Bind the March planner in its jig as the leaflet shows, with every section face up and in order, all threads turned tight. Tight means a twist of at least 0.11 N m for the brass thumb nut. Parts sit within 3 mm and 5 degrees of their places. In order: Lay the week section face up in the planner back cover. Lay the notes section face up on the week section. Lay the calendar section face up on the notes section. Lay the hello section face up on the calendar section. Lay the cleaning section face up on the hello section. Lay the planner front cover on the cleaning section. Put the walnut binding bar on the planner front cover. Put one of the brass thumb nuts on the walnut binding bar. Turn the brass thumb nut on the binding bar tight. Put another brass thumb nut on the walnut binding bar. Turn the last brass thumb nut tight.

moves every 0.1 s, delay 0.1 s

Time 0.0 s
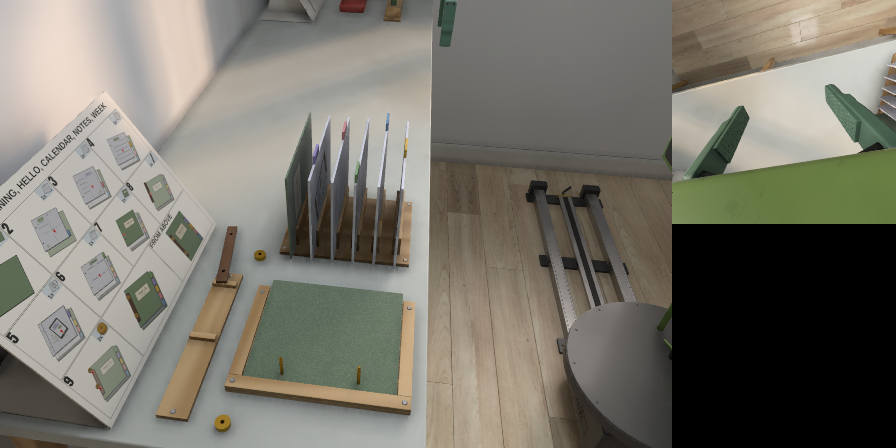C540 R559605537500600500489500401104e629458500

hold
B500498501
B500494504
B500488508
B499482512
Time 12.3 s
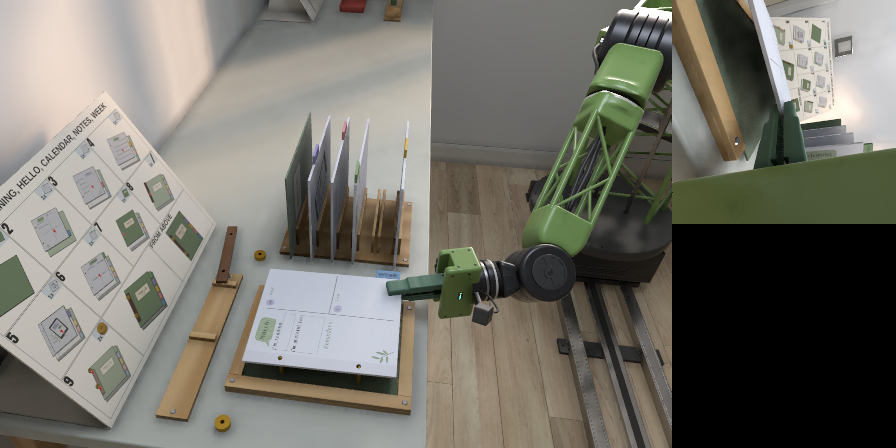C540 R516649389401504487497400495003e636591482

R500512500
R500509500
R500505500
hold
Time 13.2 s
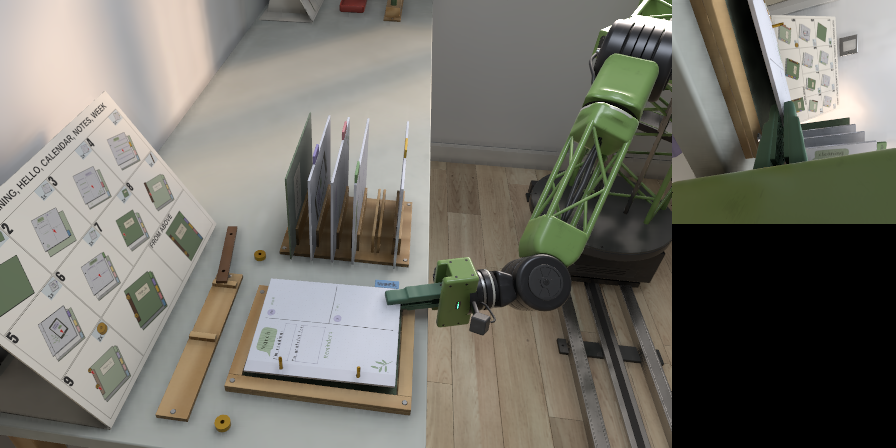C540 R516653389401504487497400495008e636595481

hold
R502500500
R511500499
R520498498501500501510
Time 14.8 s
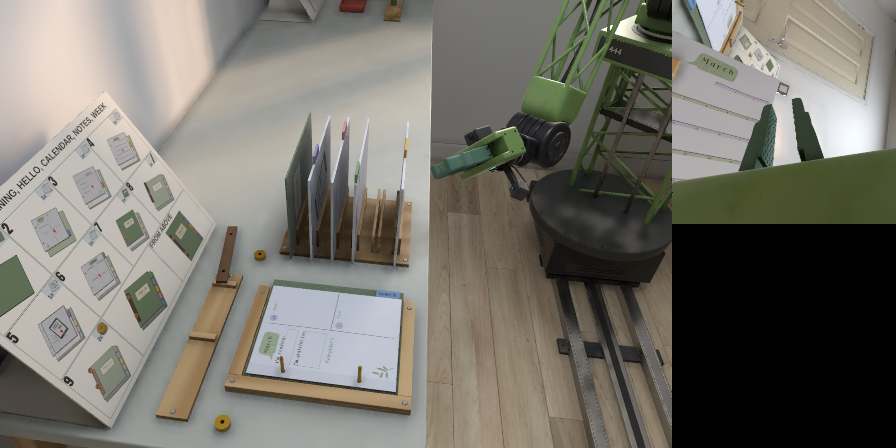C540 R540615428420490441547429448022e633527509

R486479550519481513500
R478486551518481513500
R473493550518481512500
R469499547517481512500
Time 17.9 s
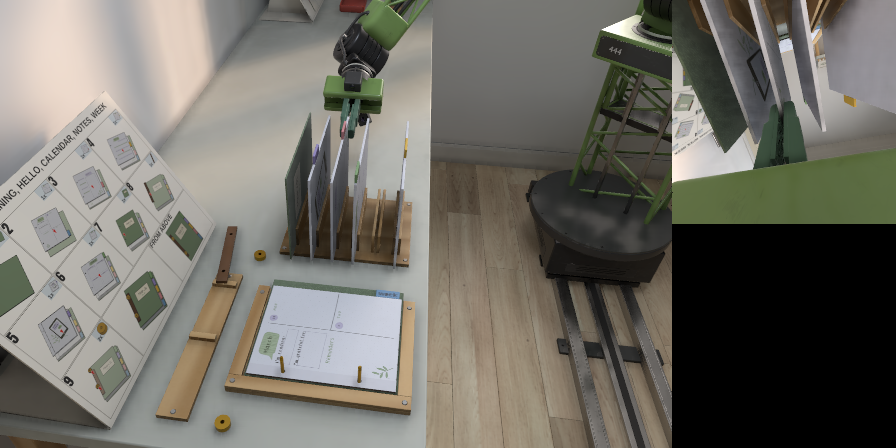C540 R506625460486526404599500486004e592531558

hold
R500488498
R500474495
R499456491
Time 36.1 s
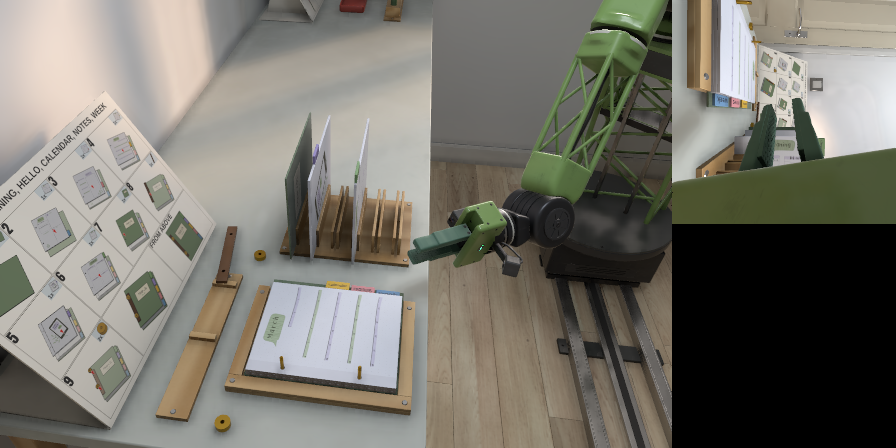C540 R528635400410496456518406473022e633555493

R498465538518479512500
R496467544518479513500
R494471549517479513500
R490474554517480514500
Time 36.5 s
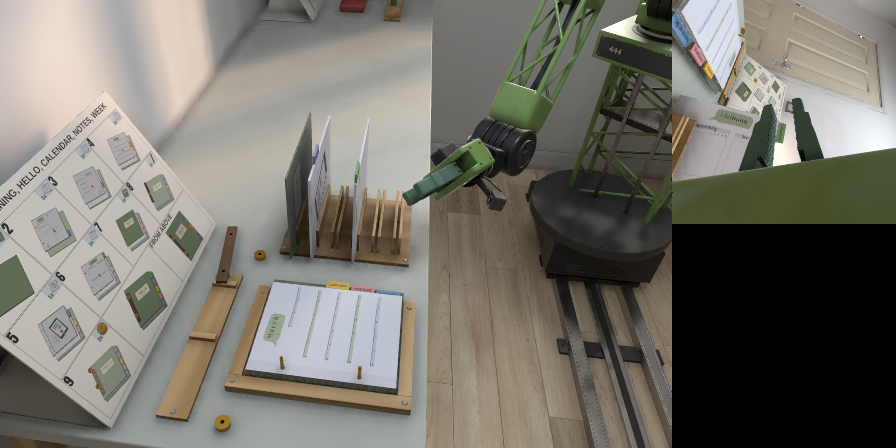C540 R528620416428497431543420459022e624533513

R487478557516481515500
R484482560515483515500
R481487561514484516500
R478493560515484517500
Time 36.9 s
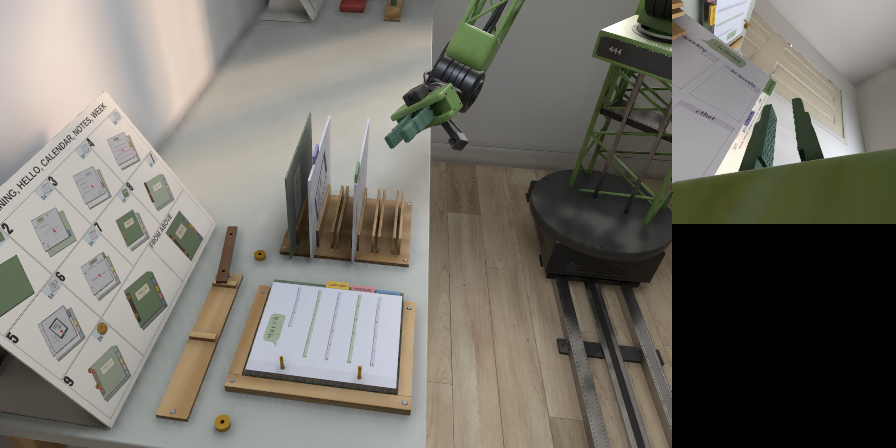C540 R523610439449502414569441458022e613519537

R473500557515483518500
R470507550515482518500
R467517541516483518500
R465525529516484518500
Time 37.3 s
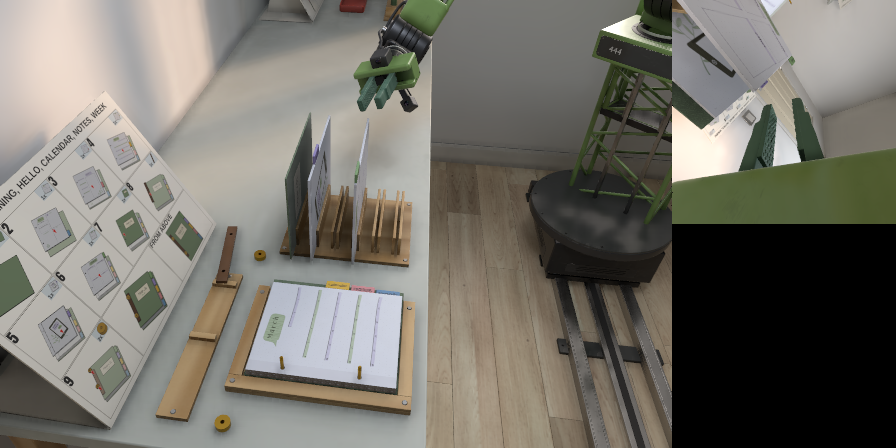C540 R513609462469511406590470467022e601517558

R468528518513486516500
R475526509510489512500
R485517503506493507500
R493507500503497503500
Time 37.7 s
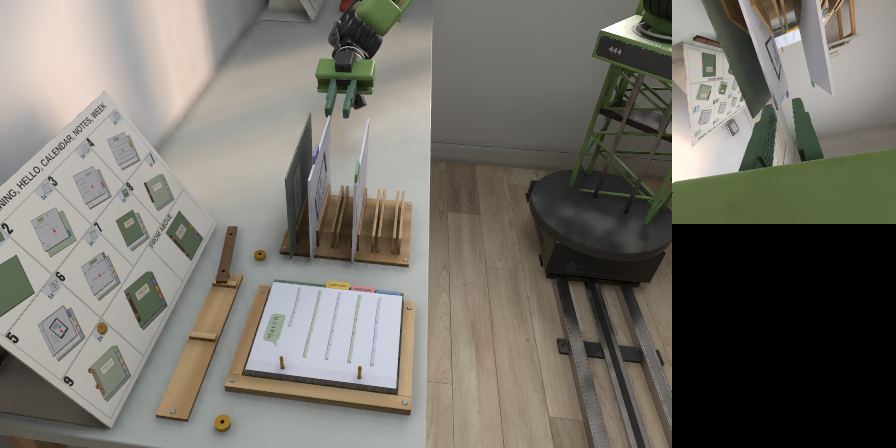C540 R500620471485524404599497484022e590529565

hold
hold
hold
R498503491
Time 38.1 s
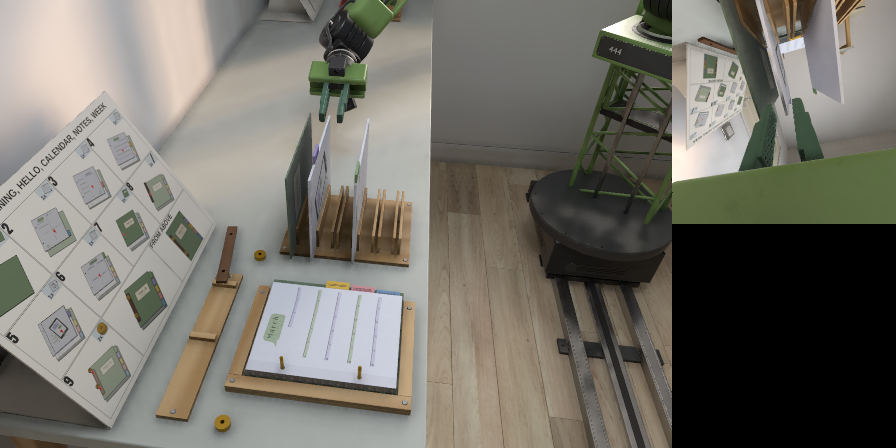C540 R498622471487526404599500486022e589532566

R497505481
R497507476
R497505479500500500478
R498503488
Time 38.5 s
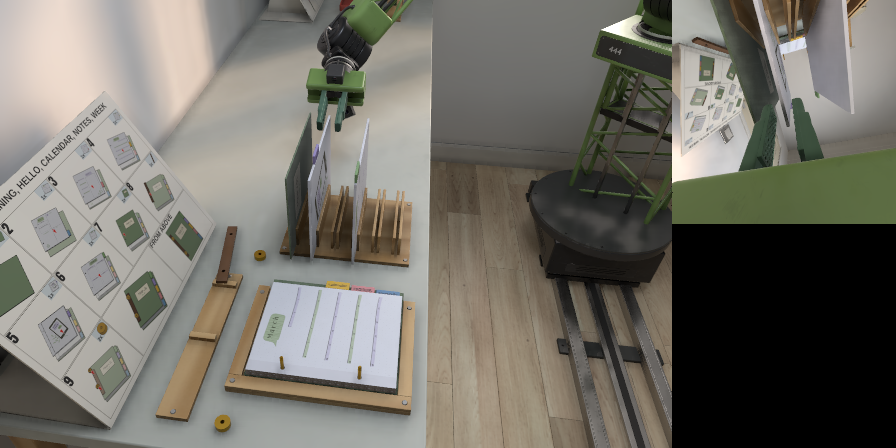C540 R497624465487526404599500486022e588535562

R499501496
hold
hold
hold
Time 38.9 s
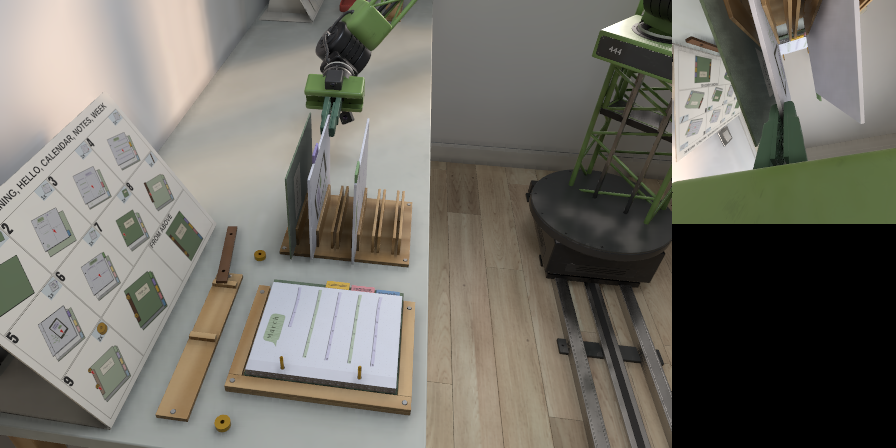C540 R497625462487526404599500486004e588537560

hold
R500490497
R499477492
R498461486
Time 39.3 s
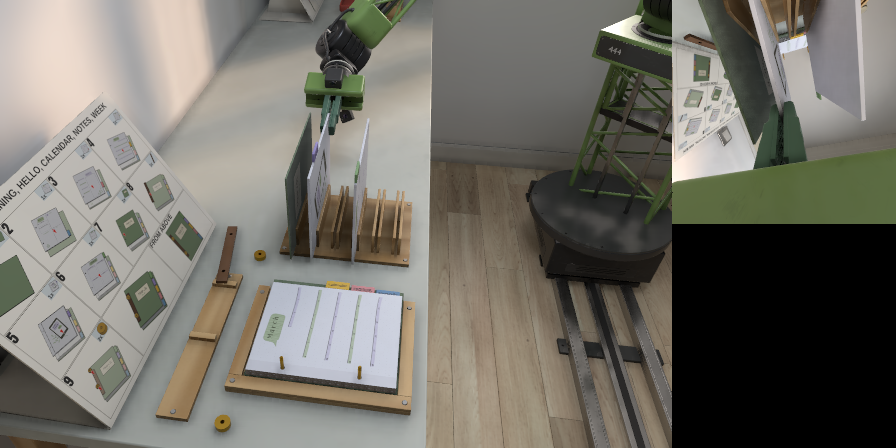C540 R497622461487527404599500486003e589536560

R497450481498502500500
R496446471493507498500
R495446462488513496500
R494453458485517494500
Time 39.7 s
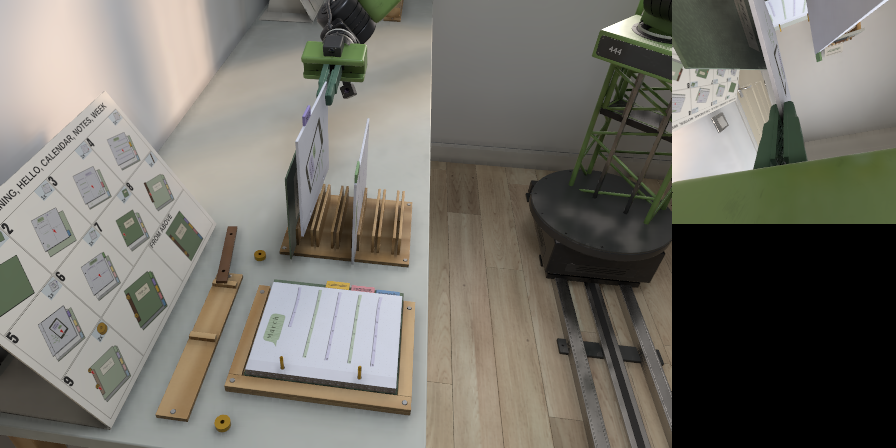C540 R495601451481521404598497480003e594529557

R494459459483519493500
R496470462483519492500
R498480465483519491500
R501490468483518490500
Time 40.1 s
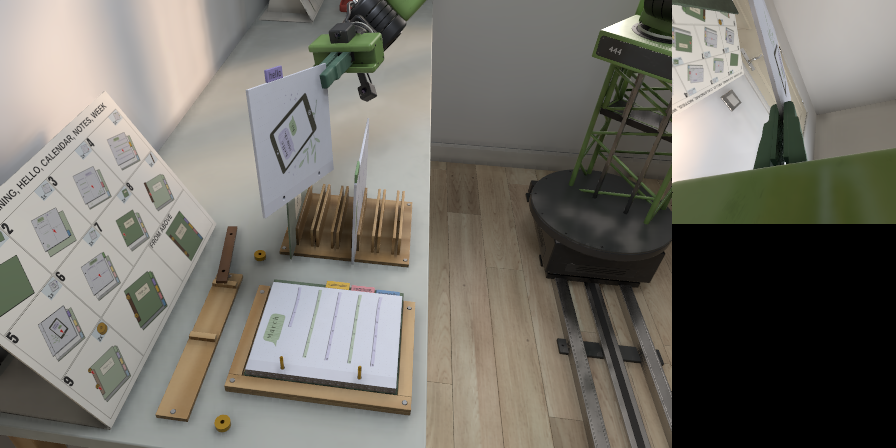C540 R493586434457503410588479458003e603525546

R504499470483516490500
R506507471483516490500
R509516473482516489500
R511525474482515488500
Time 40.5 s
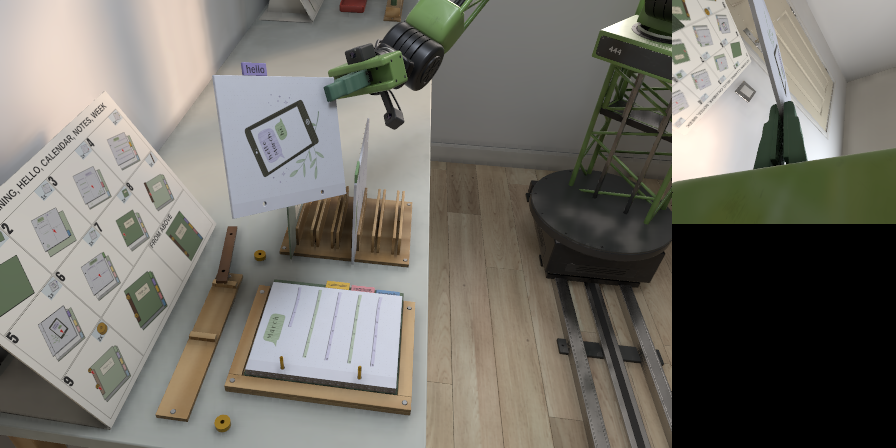C540 R495585421437490423572455447003e610528532

R513534475481515487500
R516540475480515486500
R518545475479515486500
R518547476479515486500
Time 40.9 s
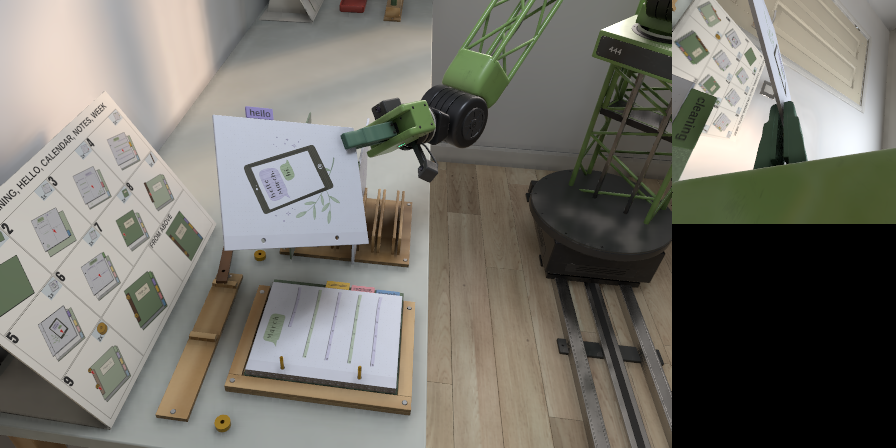C540 R501599410420486442549428451003e617539515

R518548476480515486500
R519549476480515486500
R519551476479515486500
R519552476479515486500
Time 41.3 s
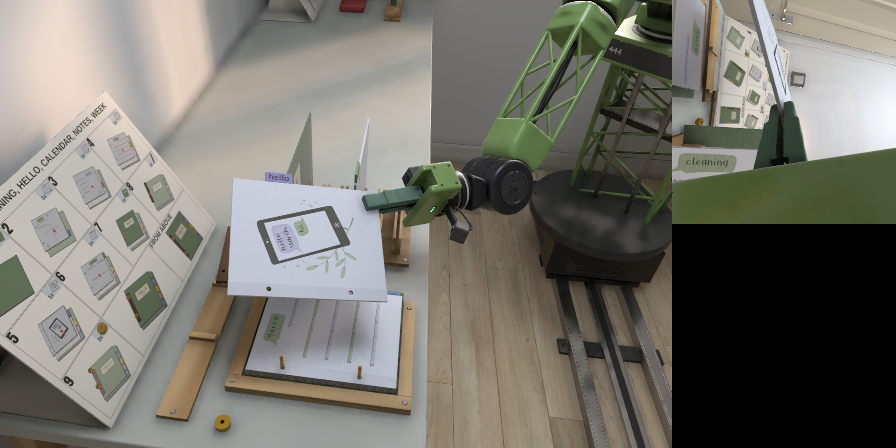C540 R509622399406491468519406471003e628562494

R519552478481514486500
R518549480483512488500
R513539486488509492500
R507528492493505496500
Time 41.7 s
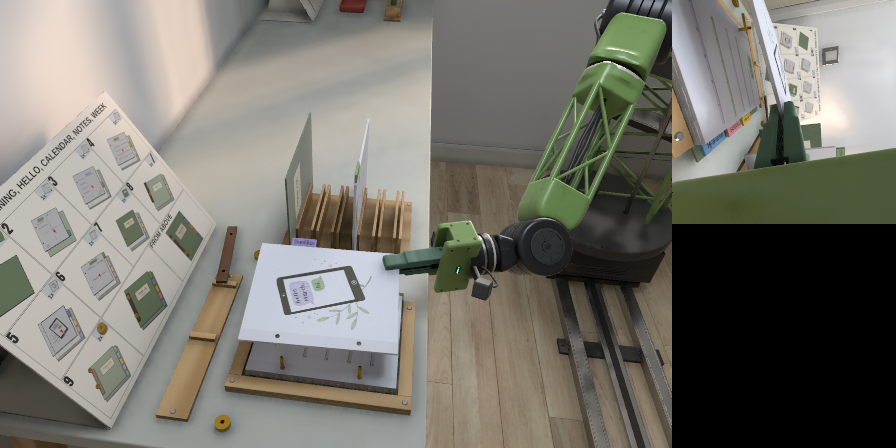C540 R516640391401502485500400491003e634579485

R503513497
R501505499
R500500500500500500500
hold
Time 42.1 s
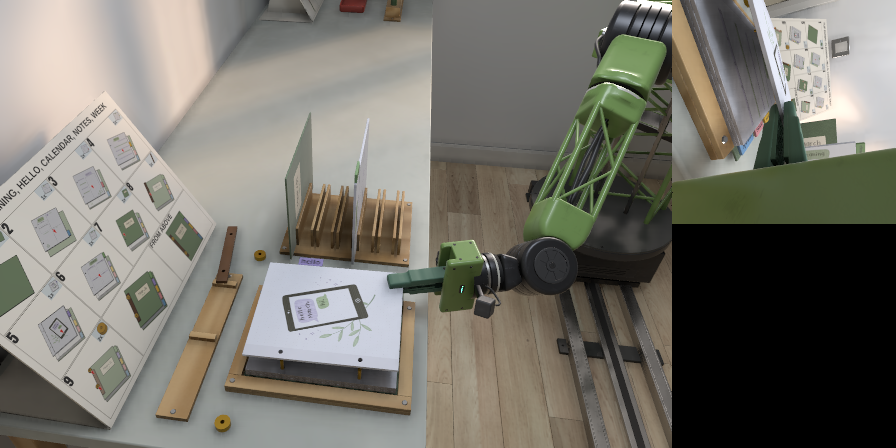C540 R517645390401503487497400495003e636587482

hold
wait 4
R500503500
R500507500
R500509500
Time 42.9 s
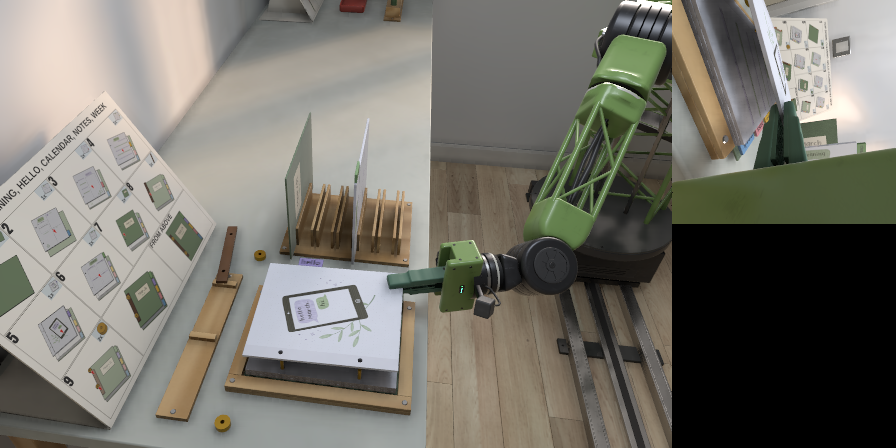C540 R517646390401504487497400495003e636588482

R500508500
R500508500
R500509500
R500508500
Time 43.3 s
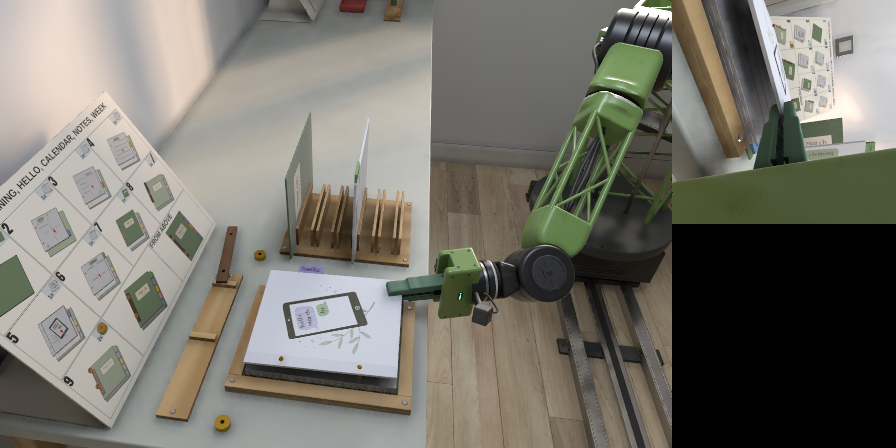C540 R517650390401504487497400495003e636590482

R500506500
R500503500
hold
hold
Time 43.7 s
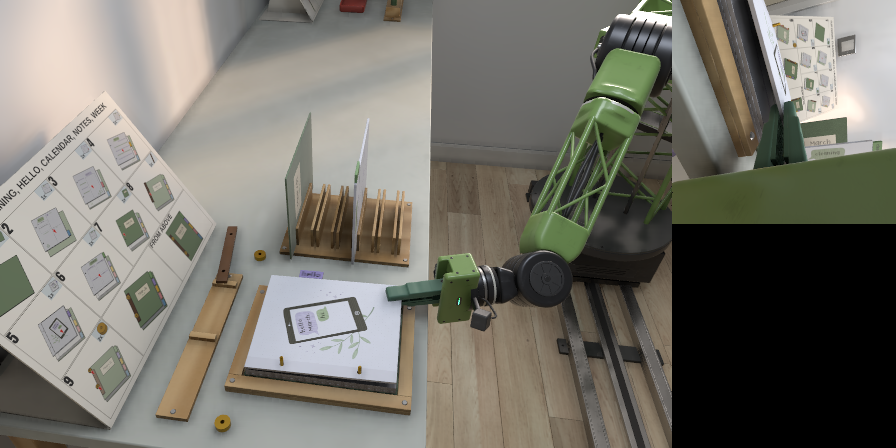C540 R517652390401504487497400495003e636593482

R500500500500500500510
R500500500500500500506
hold
hold
R505500499
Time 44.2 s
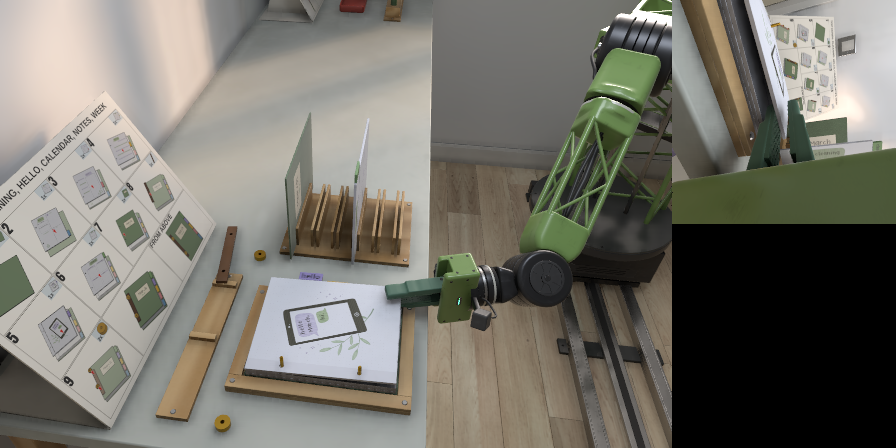C540 R517652390401504487497400495012e636593482

R515500498
R522495500502498502510
R524488507507494505500
R520480515511489509500
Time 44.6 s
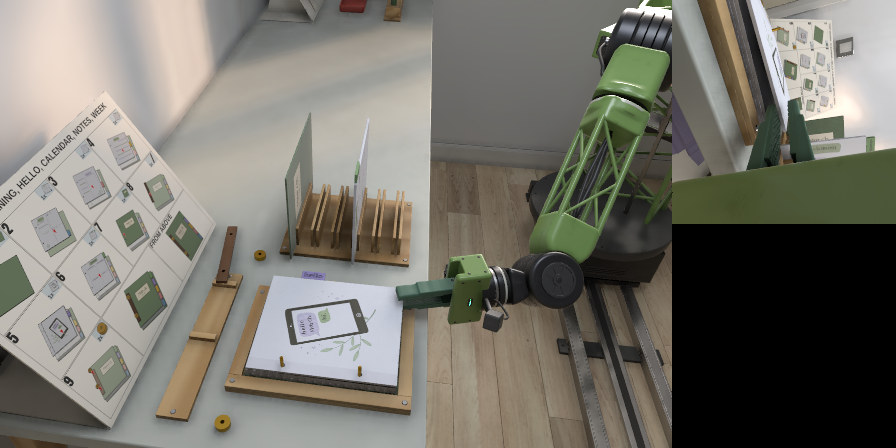C540 R522651389401503486498400494014e638588481

R515475520514485511500
R510475524516483512500
R509474528517482513500
R508475531518482514500
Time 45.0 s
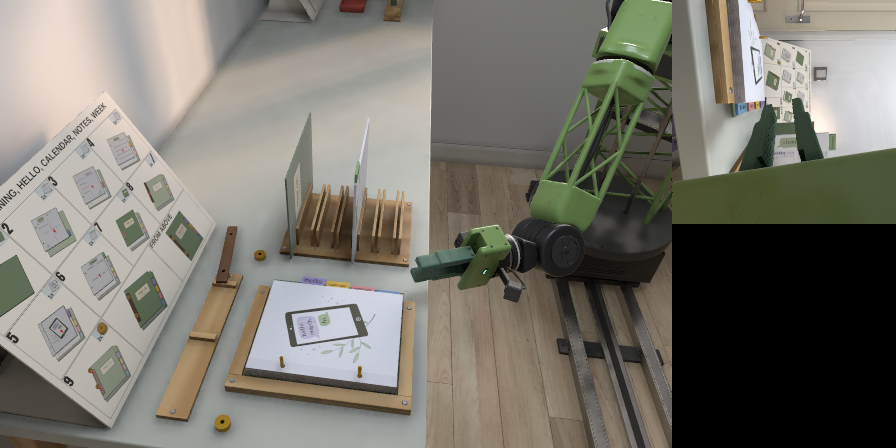C540 R529642397406493466516404476022e636566487

R507477535518482514500
R505479540518482514500
R505480544518482514500
R503483548518482514500
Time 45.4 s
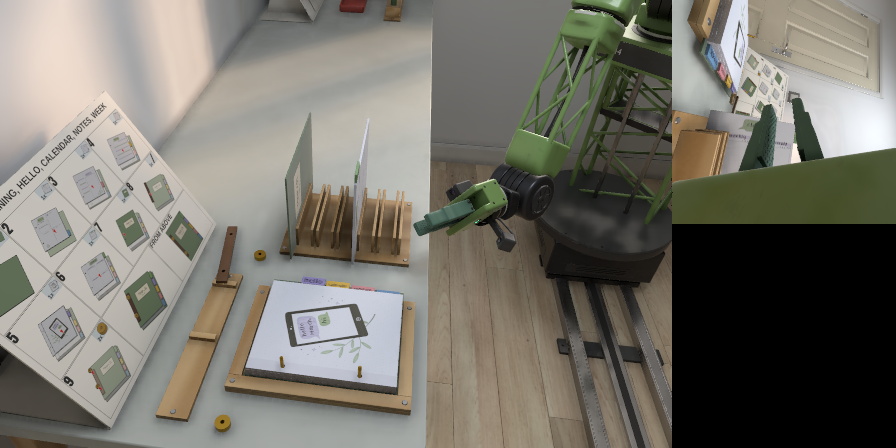C540 R533632412421487441543419460022e627547502

R502485552518482514500
R500487556518482515500
R499489559518482515500
R496492559518482515500
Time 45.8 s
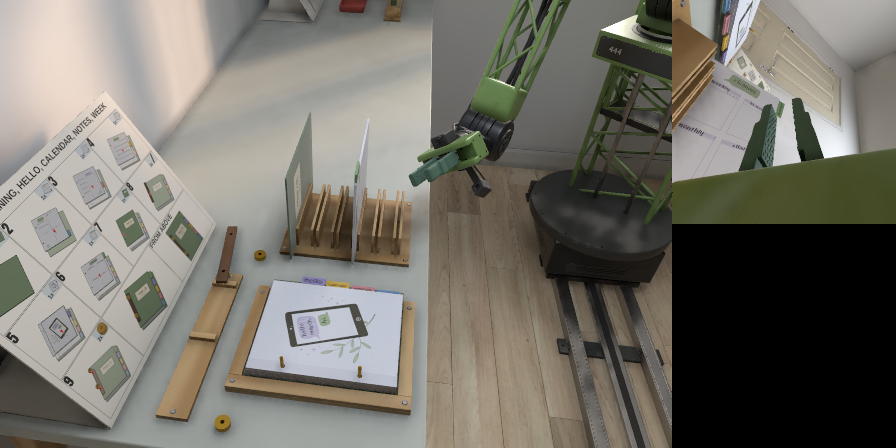C540 R534625434441491420568442456022e616531523

R493493557518482515500
R487495552518482515500
R482497545519482515500
R476498535518483514500
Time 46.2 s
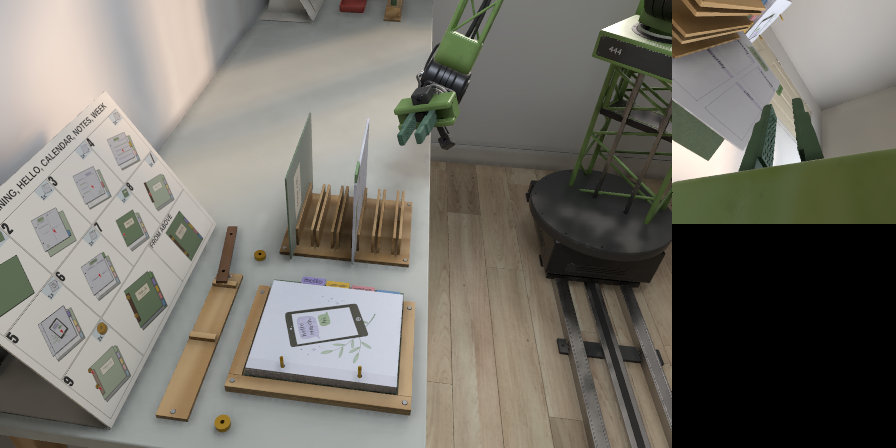C540 R532622457463503407588469464022e605521547

R470500525517484513500
R469503515515486511500
R474502507511490509500
R483501502507495506500
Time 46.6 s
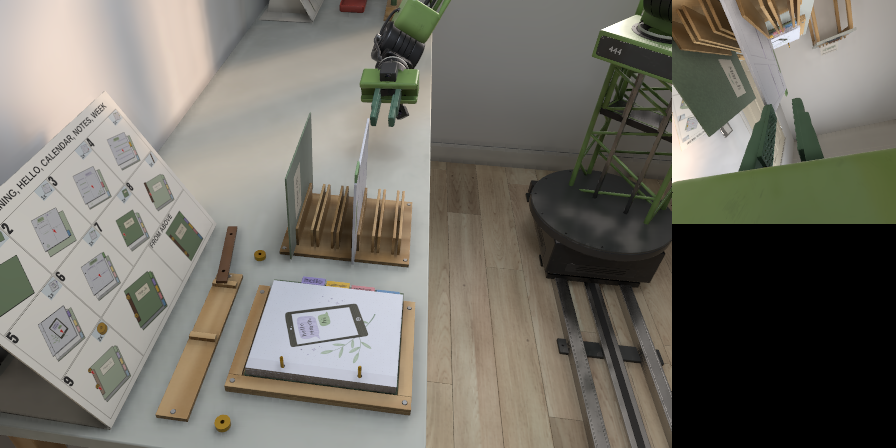C540 R520622468483521404598494481022e598520561

R492501500503498502500
hold
hold
hold
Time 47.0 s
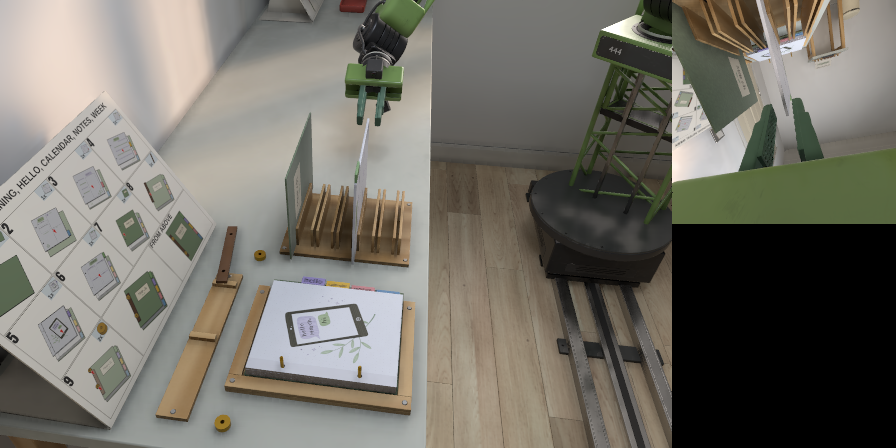C540 R516622469487526404599500486022e596521562

R499502490
R497505480
R497507476
R497506480500500500478
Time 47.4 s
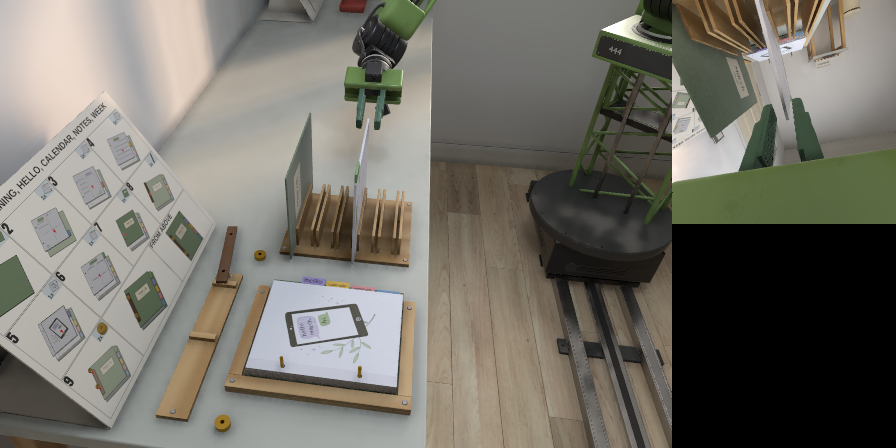C540 R515623465487526404599500486022e596523560

R498503488
hold
hold
hold
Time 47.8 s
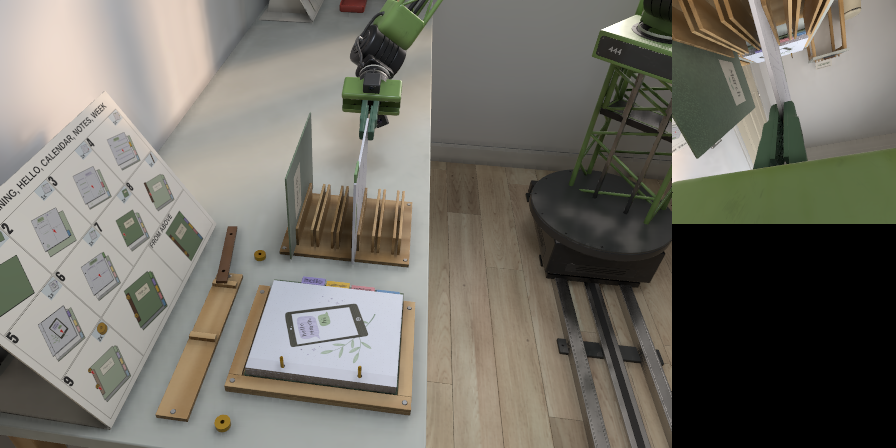C540 R515625459487526404599500486004e596526556

hold
R500490496
R499478491
R498463485
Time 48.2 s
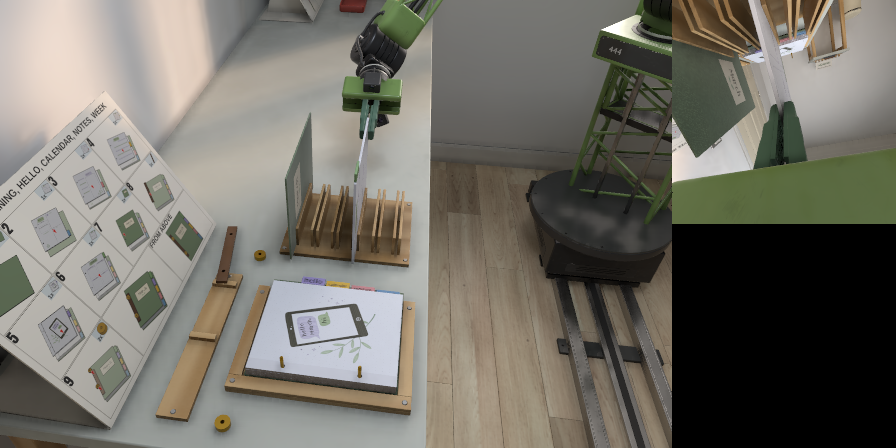C540 R514624459487526404599500486003e596526556

R497454479499501499500
R496453473494506495500
R495458469488512491500
R495469468485516488500
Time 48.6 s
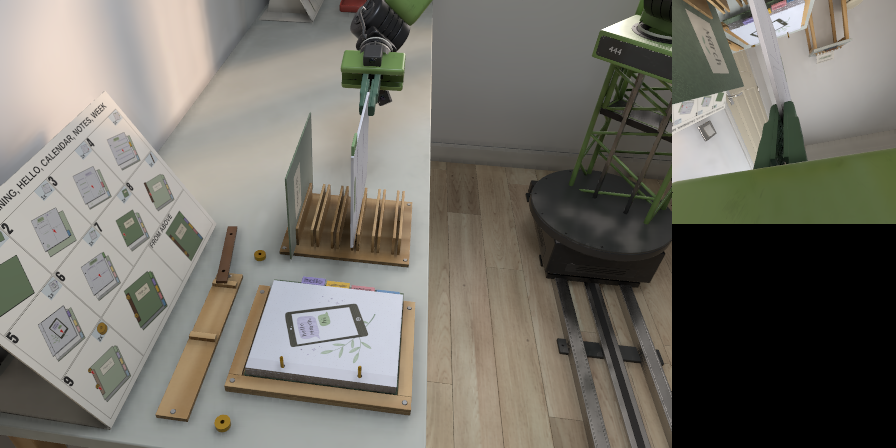C540 R513606450484524404598496483003e602518554

R496477469483517486500
R497486470482518486500
R497496471482518486500
R499506471482518486500
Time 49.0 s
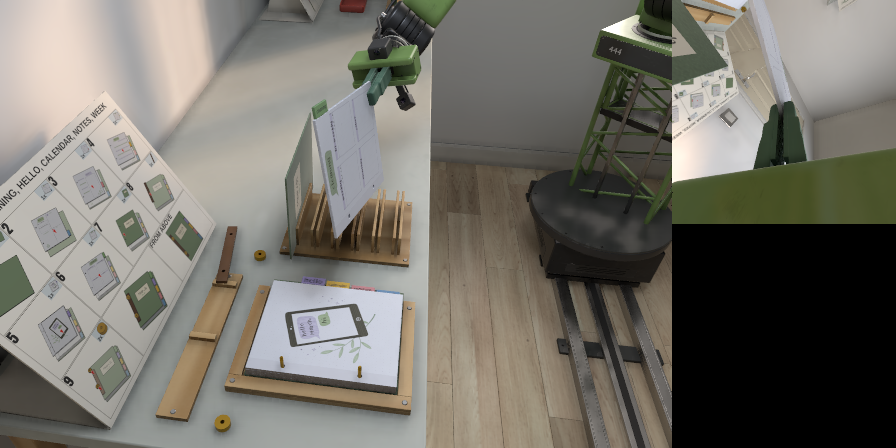C540 R511595437464507407589472464003e609517544

R500514471482518486500
R501522471482518486500
R502524472482518487500
R503528472482518487500
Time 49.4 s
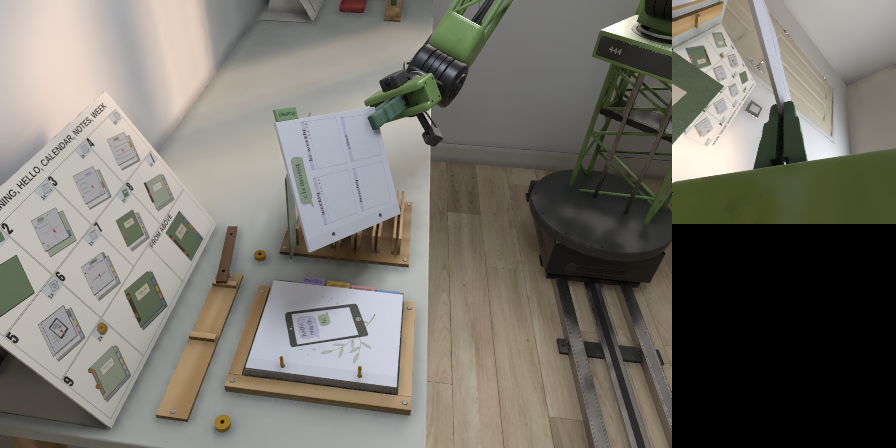C540 R511600424442494419569444454003e614525529

R503530472482518487500
R504531472481518487500
R504533473481518487500
R505535473482518487500
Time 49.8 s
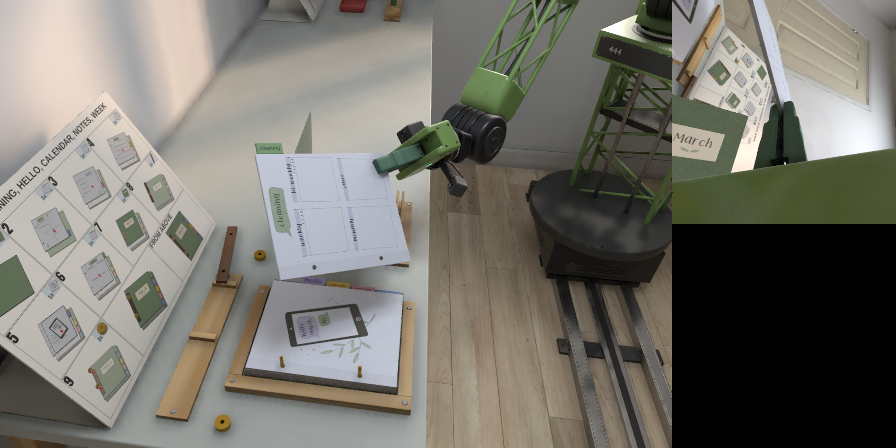C540 R512611412422488439545421458003e621539511

R505536473482518487500
R506537473482518487500
R506539473482518487500
R506541474482517488500
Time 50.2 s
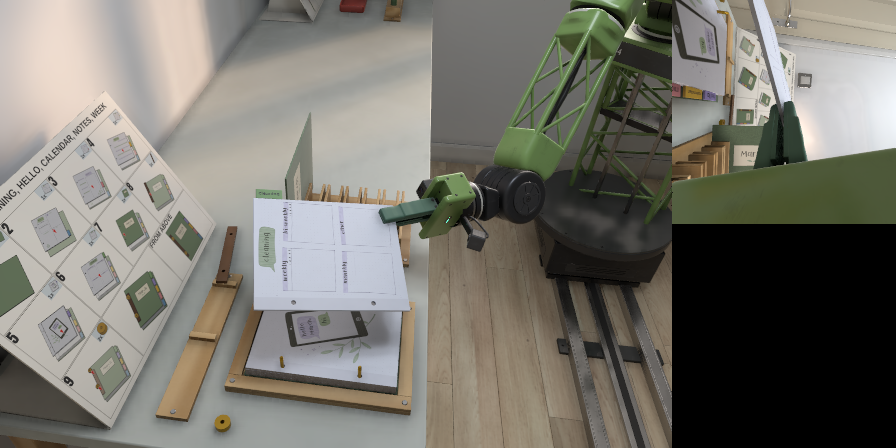C540 R514625401407492464518406472003e629559495

R507541477484515489500
R506535483489511492500
R503526491493506496500
R501515496497503498500
